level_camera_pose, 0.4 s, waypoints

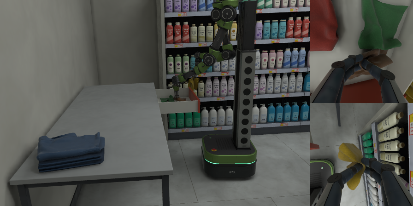R 384 619 2828, -23 90 36, -1 -37 93, 0, tips 0 -5 144, 12 8 146, -12 8 146. L 174 719 2502, 4 94 33, -6 -33 94, 0, tips 0 7 146, 12 -4 148, -12 -5 147. Base. Camera 1452, -1 30 95, 100 4 0
R596655957477590536499463593000t500500500i500500500m500500500 L544680875504594533494467594000t500500500i500500500m500500500 B500500500

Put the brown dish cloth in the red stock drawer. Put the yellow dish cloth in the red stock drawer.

Rt500527483i500478489m500479490 L543680875505594532483469594000t500470480i500526485m500522487
